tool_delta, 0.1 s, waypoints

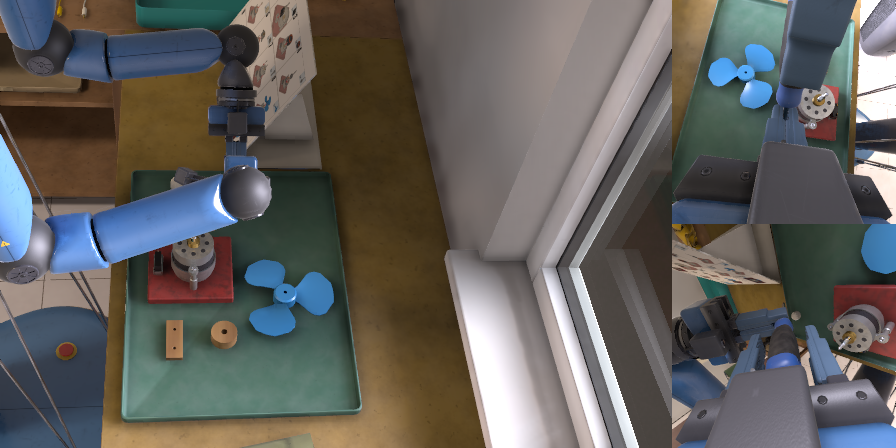R -18 1154 1016, -7 71 70, 7 71 -70, 50. L -21 1198 1067, 7 75 -66, -99 0 -10, 5. Base. Camera 1399, 10 77 63, 99 -13 0

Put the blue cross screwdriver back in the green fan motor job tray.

R495500429499500500500 L500500500500500500495 B500500500
